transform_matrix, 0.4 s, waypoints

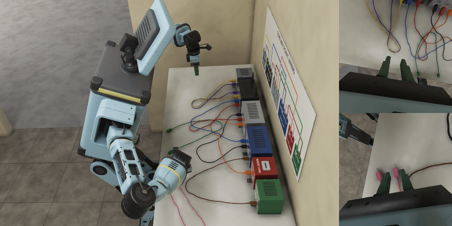R 265 -239 823, -17 30 -94, 89 45 -1, 28. L 376 350 1023, 8 0 -100, 0 -100 0, 28. Base. Camera 392 -1185 2042, -10 75 -65, 99 5 -9
right matrix: -0.420 0.892 -0.166 0.265 0.841 0.451 0.299 -0.239 0.341 -0.014 -0.940 0.823; gripper: 0.028
left matrix: 0.997 0.000 0.081 0.376 0.001 -1.000 -0.002 0.350 0.081 0.002 -0.997 1.023; gripper: 0.028
base: 0.000 0.000 0.000

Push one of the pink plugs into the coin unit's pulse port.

right matrix: -0.415 0.895 -0.165 0.264 0.843 0.446 0.299 -0.240 0.342 -0.015 -0.940 0.799
left matrix: 0.997 0.000 0.082 0.376 0.000 -1.000 -0.002 0.350 0.082 0.002 -0.997 1.023
